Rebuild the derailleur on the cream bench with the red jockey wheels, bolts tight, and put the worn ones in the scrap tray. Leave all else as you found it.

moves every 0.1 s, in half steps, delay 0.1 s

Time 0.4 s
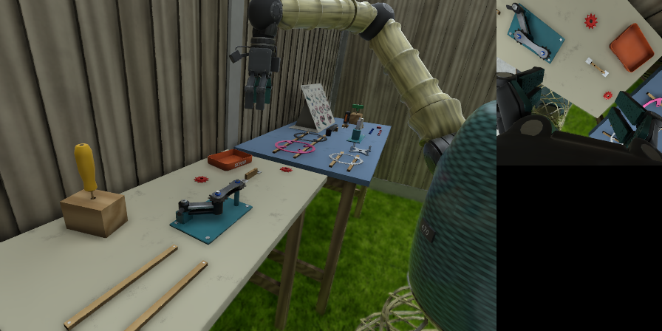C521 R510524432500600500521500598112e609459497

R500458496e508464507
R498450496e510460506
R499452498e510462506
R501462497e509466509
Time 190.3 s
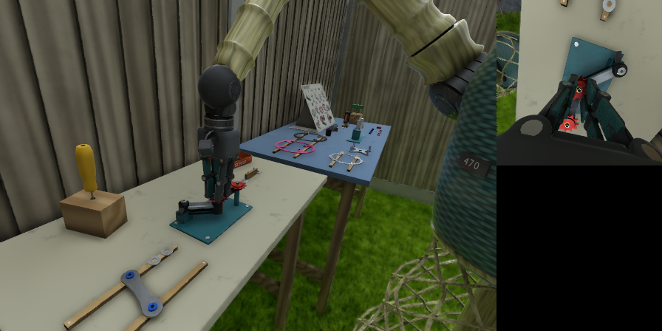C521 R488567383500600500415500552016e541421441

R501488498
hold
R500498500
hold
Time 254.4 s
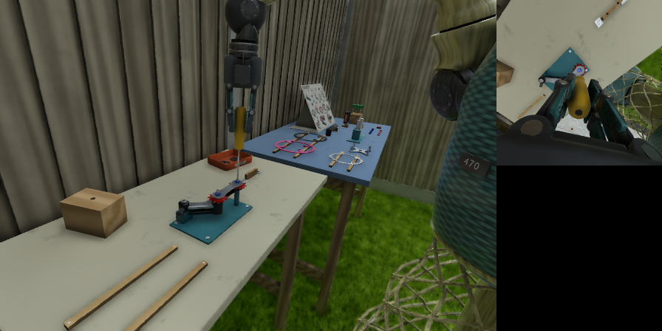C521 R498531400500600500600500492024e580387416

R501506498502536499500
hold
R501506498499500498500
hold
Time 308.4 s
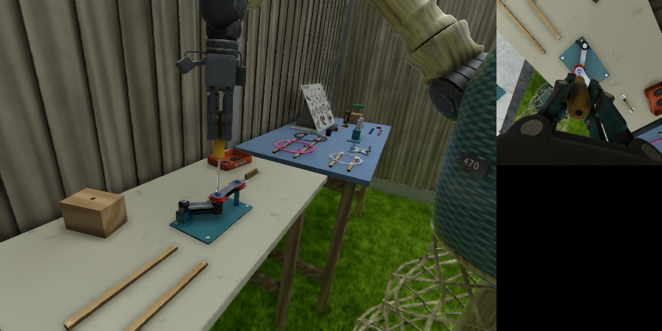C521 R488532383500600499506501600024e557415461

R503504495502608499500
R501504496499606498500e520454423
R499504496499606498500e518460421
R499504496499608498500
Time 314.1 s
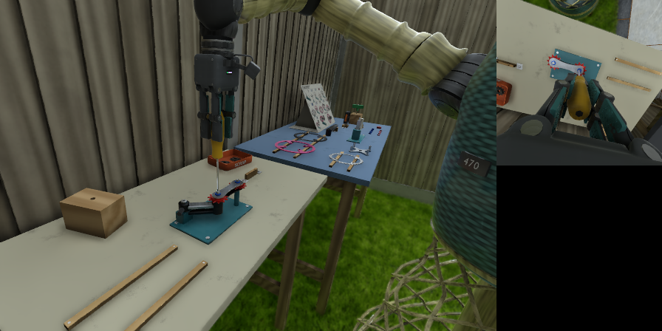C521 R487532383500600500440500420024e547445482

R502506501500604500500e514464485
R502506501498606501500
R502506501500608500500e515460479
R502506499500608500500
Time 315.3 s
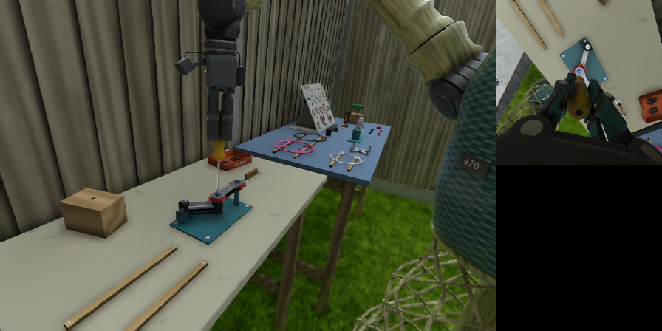C521 R488532383500600499494501600024e557416462

R501504496502608499500e522448427
R501504496500608500500
R499504496500606500500e521454418
R499504496499606498500
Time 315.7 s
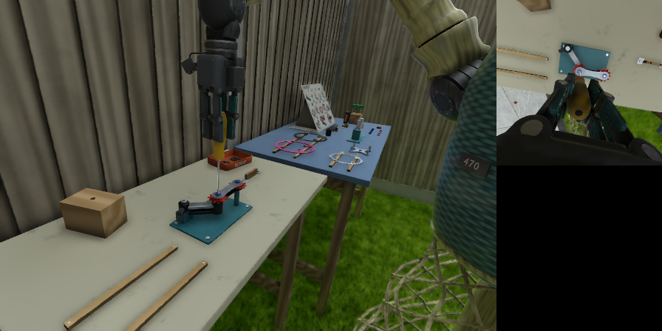C521 R488532382499600500570500572024e561404446

R499504496499608498500e521462412
R499504496500608500500
R497504497500606500500e520472408
R498504499500606500500
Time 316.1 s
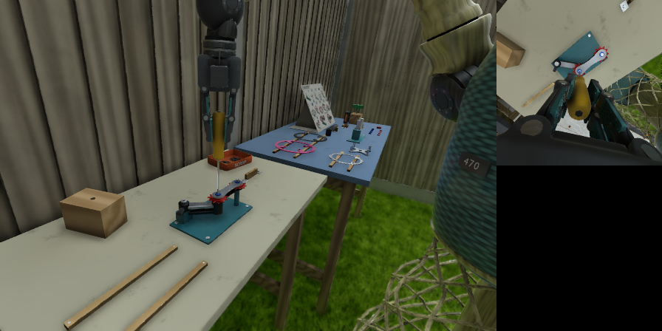C521 R487532382500600500600500497024e566396426

R498504499500606500500e520482406
R498504499502588499500
R499504498502566499500e516492409
R499504498501538502500
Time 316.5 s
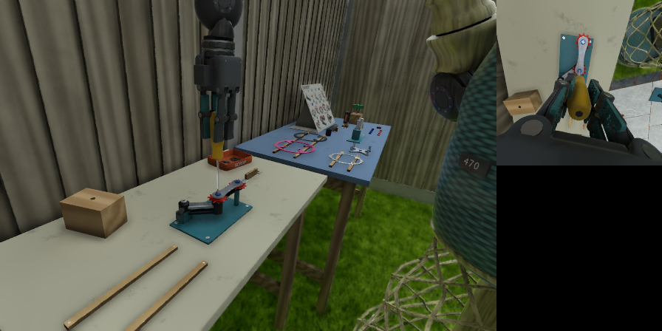C521 R487532382501600499570499429024e570393407

hold
R500504500500502500500
hold
hold
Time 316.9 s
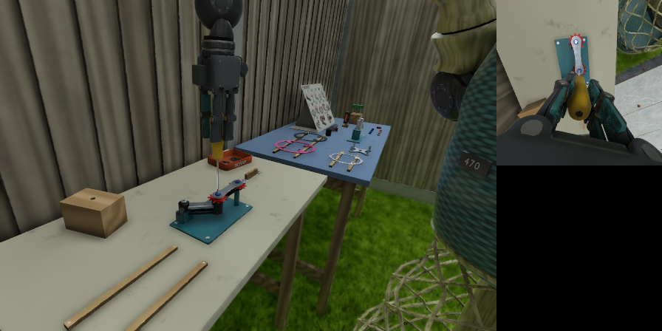C521 R487532382500600500557500418024e571392399

R499498498
R499492498501496502500
R500492500500482500500
R500496500498464501500
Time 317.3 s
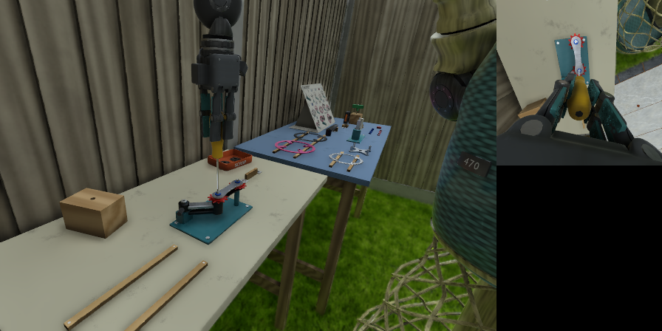C521 R487531382501600500558500418024e572392399

R501500502498434501500
R501502502500408500500e489506583
R500502500500396500500
R500502500500394500500e481518598
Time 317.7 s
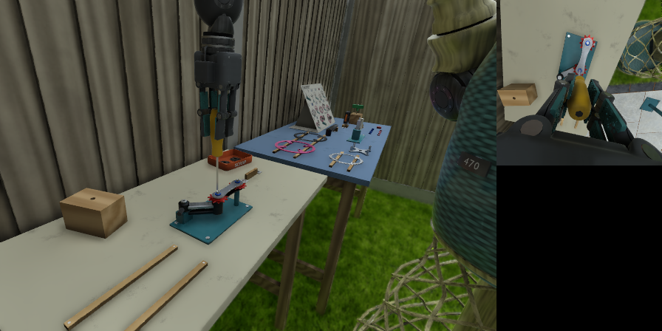C521 R487531382500600500589500454024e570392411

R500502500500394500500
R500502500498396501500e481530596
R500502500498394501500
R500502500500394500500e477540590
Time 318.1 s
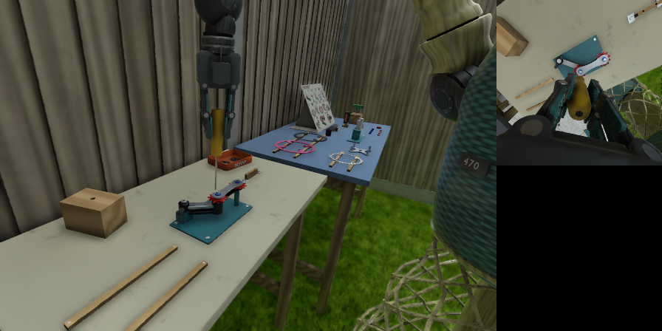C521 R487531382500600500594500534024e565398432

R500500500500394500500
R500502500500394500500e478548580
R500502500500396500500
R500502500500394500500e479552569
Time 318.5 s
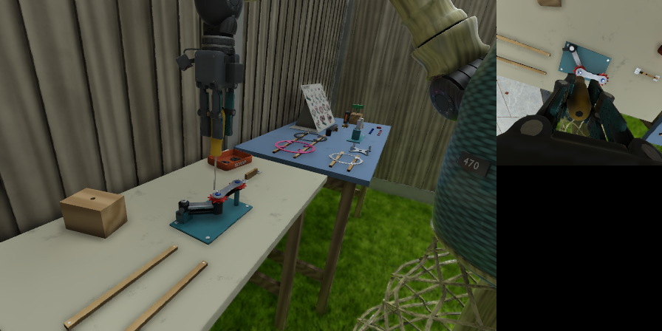C521 R487530382500600500540500592024e560407450

R500502500500394500500
R500504500500394500500e480552558
R499502498500392500500
R499502498500394500500e481552548
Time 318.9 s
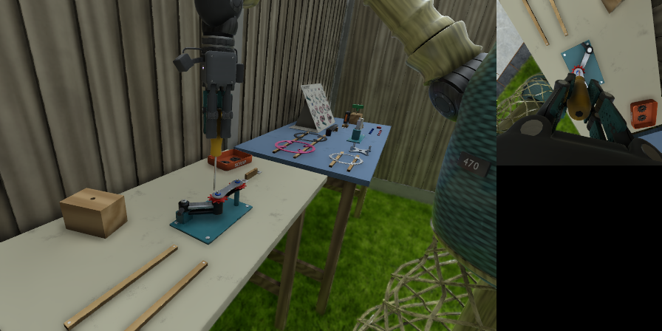C521 R487530382500600500460500592024e555419464

R502502499500394500500
R502502499500394500500e484548538
R500502500500394500500
R500502500500394500500e486546529
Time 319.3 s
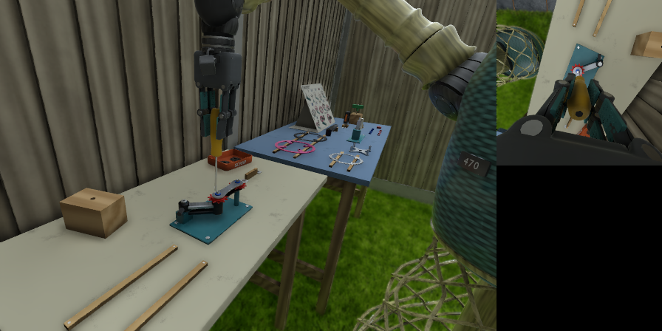C521 R487530382500600500406500534024e551430474

R499502498500394500500
R499502498500394500500e488540522
R502502499500400500500
R502504499500408500500e491534517
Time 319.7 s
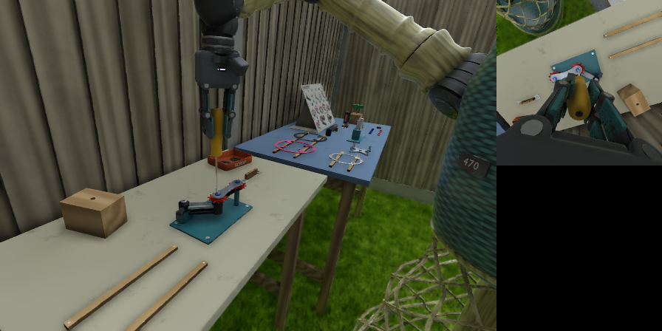C521 R486530382500600500411500454024e548439480

R500504500500424500500
R500504500499442498500
R499502498500458500500e494516506
R501504498500470500500
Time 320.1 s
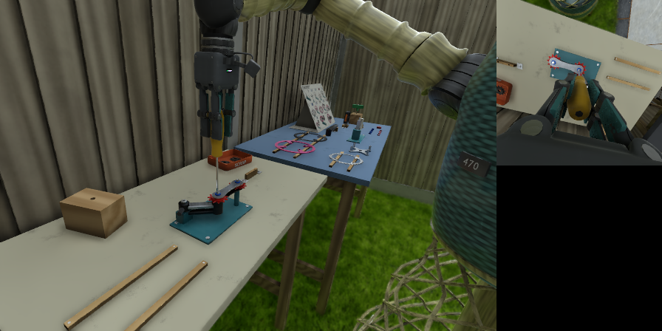C521 R486531383500600500451500413024e547445483

R502510499500484500500
R500512500
hold
R499506498
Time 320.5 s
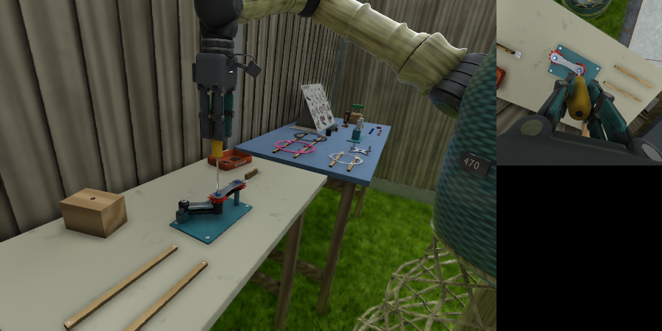C521 R487532382500600500465500406024e546447483

hold
hold
R500506500501516502500
R500506500500536500500
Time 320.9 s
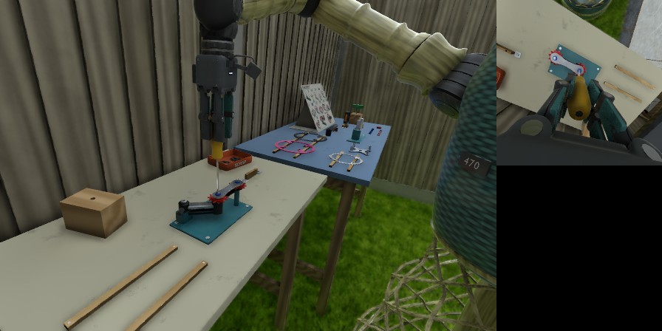C521 R487532382500600500464500407024e546447483

R500506500500564500500e508480493
R501506502501590502500
R502506501501602502500e512466486
R502506499501606502500
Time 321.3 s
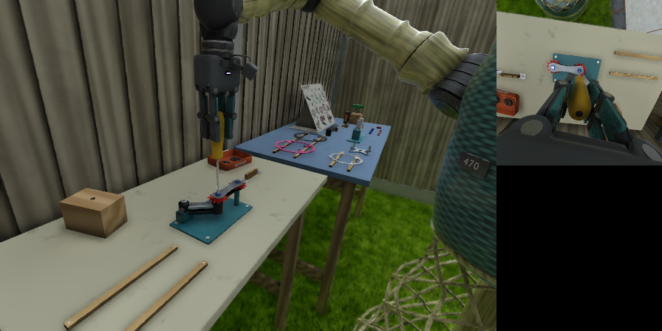C521 R487532383501600500427500432024e547442481

R500506500500604500500e513462479
R500506500500604500500
R502504499501602502500e516458476
R502504499501604502500
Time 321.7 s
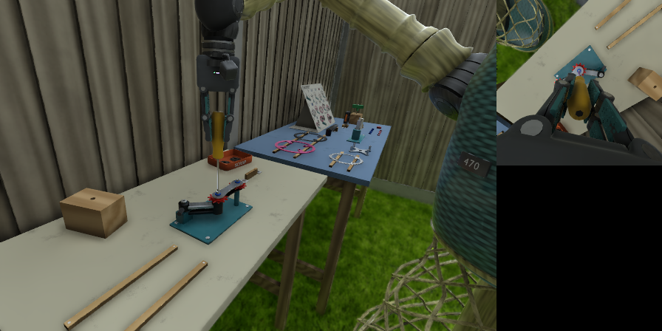C521 R487532383501600500400501504024e550434477

R502504499500604500500e515454466
R502504499502604499500e516454464
R503504497502602499500
R503504497502602499500e517450451
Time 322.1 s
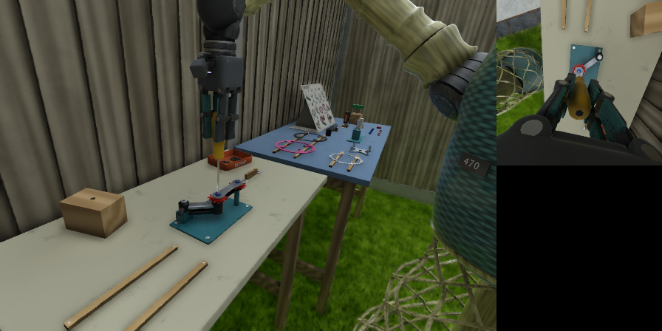C521 R488532383500600499433501574024e553425470

R501504498502602499500
R501504498502602499500e518448442
R501504496502600499500
R501504496502598499500e518452434
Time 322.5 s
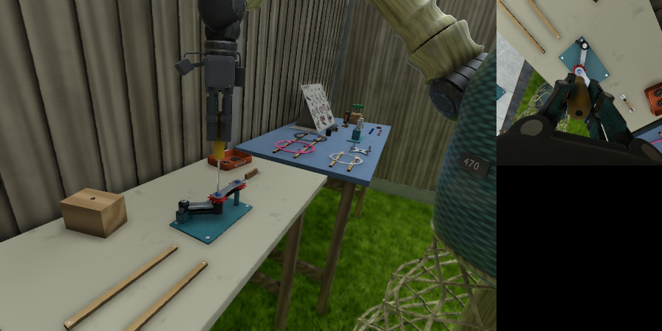C521 R488532383500600500505500600024e557414459

R501504496500582500500
R499504498500560500500
R499504498499532498500
R499504498500510500500
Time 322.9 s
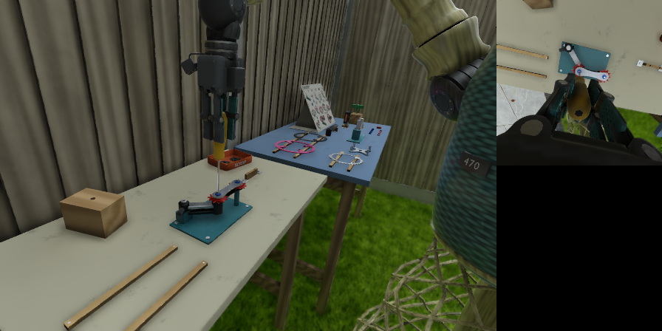C521 R488532382500600500563500578024e561405447

hold
hold
R499504498499526498500
R499504498499546498500e508484470
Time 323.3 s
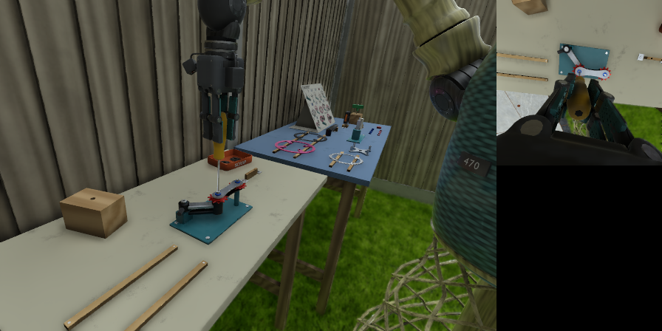C521 R488532382500600500566500575024e561404445

R501504498500534500500
hold
hold
hold
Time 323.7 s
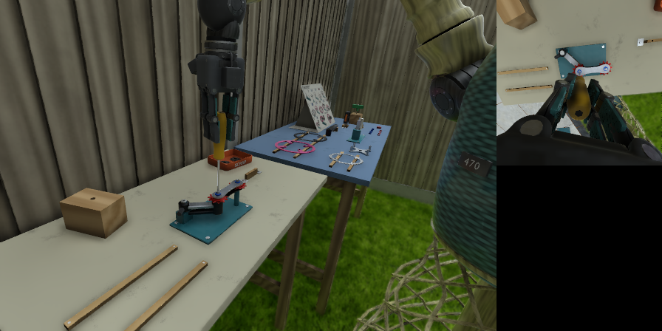C521 R488532382499600500581500558024e563402440

R499504498500528500500
R499504496500550500500e509482460
R499504496500538500500
hold
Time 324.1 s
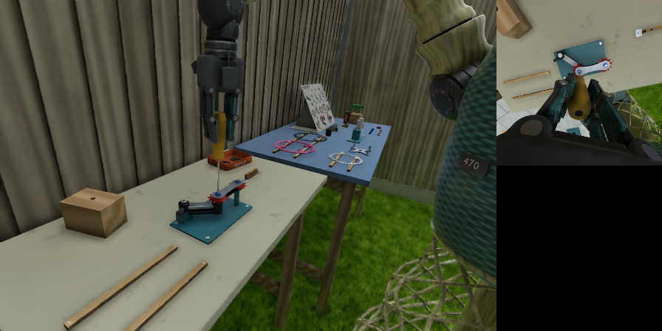C521 R488532382500600500591500542024e564400436

hold
R500504500498512501500
R499504498498518501500
hold
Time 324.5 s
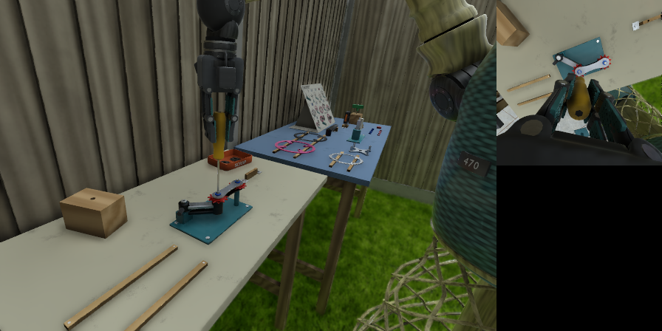C521 R488532382500600500594500535024e564399434

hold
R499504498498506499500
hold
hold
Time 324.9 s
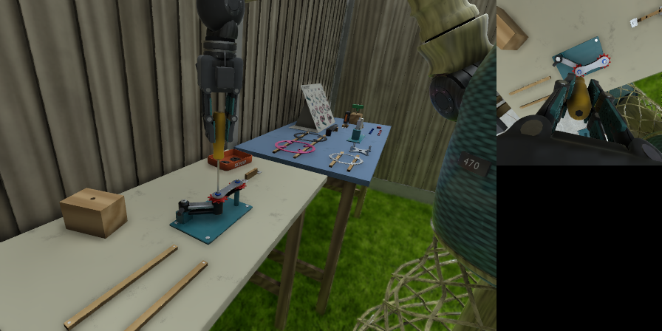C521 R488532382500600501595500532024e564399433

R501504498498512501500
R501504498498520501500
hold
hold
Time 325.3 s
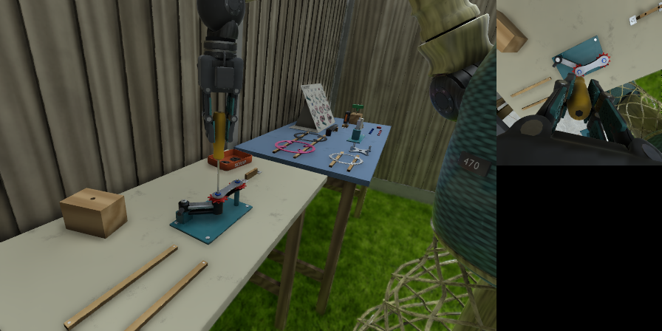C521 R488532382500600501596500527025e565398431

hold
R499504498498492499500e496508522
R499502498498476499500
R499500498498482499500
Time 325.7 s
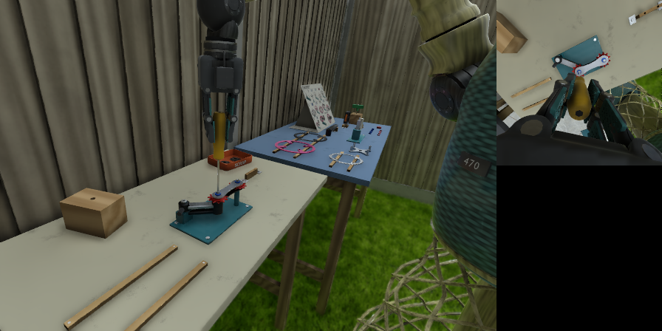C521 R488532382500600501595500530024e564398432

R499496498
R501492498
R501490498
R501494498
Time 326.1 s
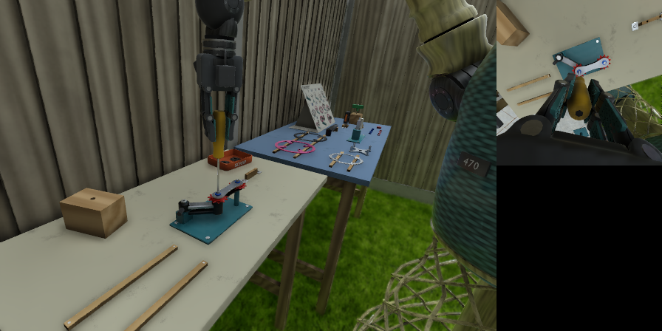C521 R488531382500600501593499537025e564399435

R500498500
hold
hold
R500500500501484502500
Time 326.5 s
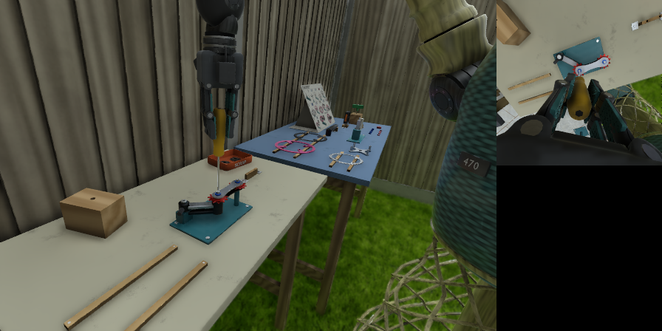C521 R488530382500600500593500537025e565399436

R500500500500466500500e495512533
R500500500500444500500
R499500502500424500500e486532563
R500500500500416500500
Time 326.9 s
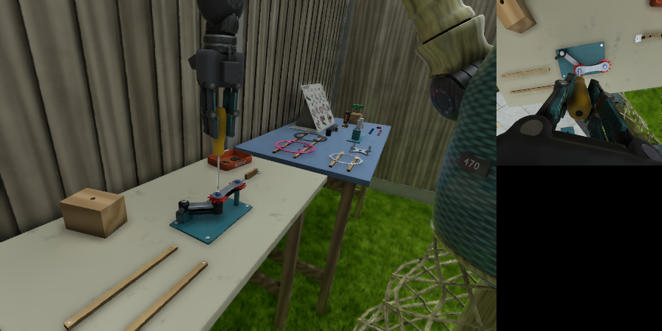C521 R488530382500600500580500560025e563401441

R500500500500416500500e482540566
R500500500500416500500
R500500500499416498500
R499498498500416500500e485542553
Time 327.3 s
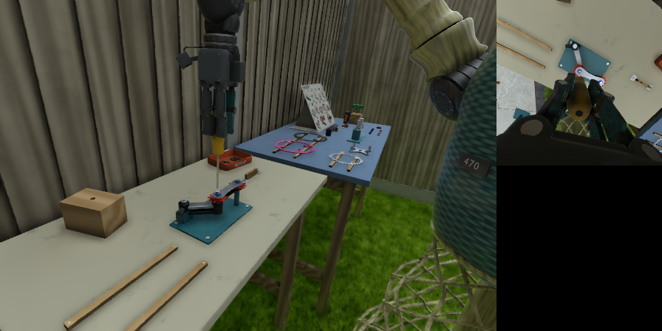C521 R488530382500600500528500596025e559410455

R497498497500420500500
R479488498500446500500
R457478494500472500500
R442484488500476500500e471524494
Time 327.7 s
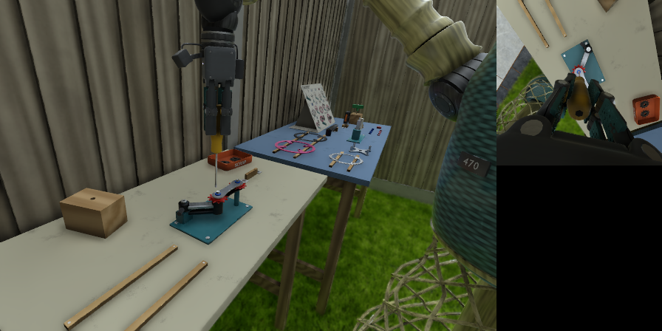C521 R485528382500600500473500596025e556418464

R429496488500470500500e460534491
R415502490500466500500e451538483
R405504489500466500500e446542474
R402506486499468502500e446544468
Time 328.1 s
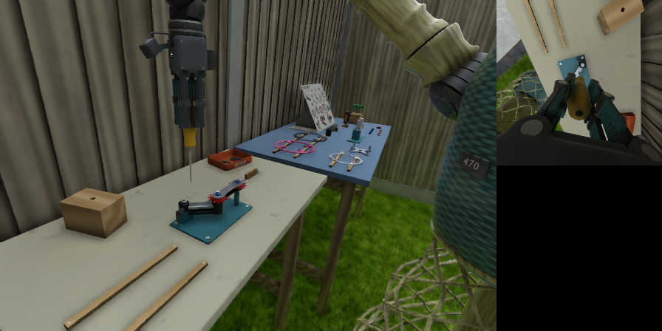C521 R470525380501600500452500588025e547425461

R400508486499468502500e445546464
R398506487501468502500e445548458
R398506487501468502500e446550454
R406508487501468502500e451548454
